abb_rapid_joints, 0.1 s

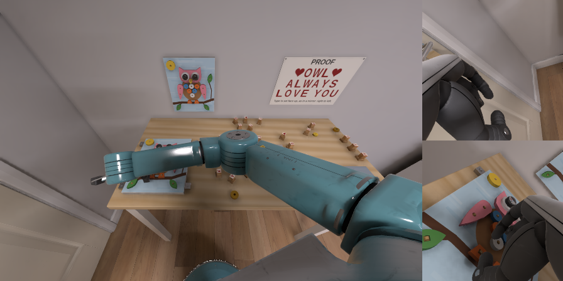R joints 76 -8 -87 76 29 -96 97, 514 91 44, 1 0 -100, 96 -27 1, 14, tips 18 26 107, 18 66 108, 6 45 63. L joints 90 120 -85 136 72 -52 33, 333 470 166, 0 0 -100, -98 -17 0, 12, tips 17 -28 107, 17 -66 108, 7 -44 74. Torso joints 263. Base. Head -20 46. Camera 161 -28 519, 65 -24 -72, -34 -94 0
T_ROB_R: MoveAbsJ [76.5,-8.1,-87.2,76.1,29.3,-95.5,97.1], vmax, fine, tool0;
T_ROB_R: g_MoveTo 14.4;
T_ROB_R: Set_thumb [18.1,26.0,107.4];
T_ROB_R: Set_index [17.8,66.1,108.1];
T_ROB_R: Set_middle [6.4,44.6,63.2];
T_ROB_L: MoveAbsJ [90.3,120.3,-84.6,135.9,72.3,-52.4,33.1], vmax, fine, tool0;
T_ROB_L: g_MoveTo 12.0;
T_ROB_L: Set_thumb [17.2,-28.0,106.5];
T_ROB_L: Set_index [17.3,-66.1,108.0];
T_ROB_L: Set_middle [6.7,-43.9,73.8];
Set_torso [263.4];
Set_base [0.0,0.0,0.0];
Set_head [-20.2,45.9];

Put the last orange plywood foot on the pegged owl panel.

T_ROB_R: MoveAbsJ [84.6,-6.9,-87.3,79.6,38.1,-98.0,98.2], vmax, fine, tool0;
T_ROB_R: g_MoveTo 19.6;
T_ROB_R: Set_thumb [17.1,23.0,106.4];
T_ROB_R: Set_index [17.0,70.3,107.8];
T_ROB_R: Set_middle [6.4,43.9,68.6];
T_ROB_L: g_MoveTo 11.4;
T_ROB_L: Set_thumb [17.1,-28.1,106.6];
T_ROB_L: Set_index [17.2,-66.1,107.9];
T_ROB_L: Set_middle [6.7,-43.7,73.2];
Set_base [0.0,-0.1,0.0];
Set_head [-20.1,45.9];
